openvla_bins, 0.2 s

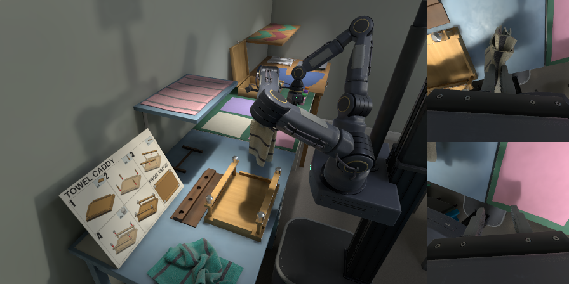R 403 -134 1375, -10 95 31, 4 -30 95, 46. L 222 -81 1168, 0 84 54, 68 -40 62, 9. Base. Camera 794, 0 -84 -54

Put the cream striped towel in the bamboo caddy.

128 128 128 128 128 128 108 129 135 120 128 107 115 12 128 128 128
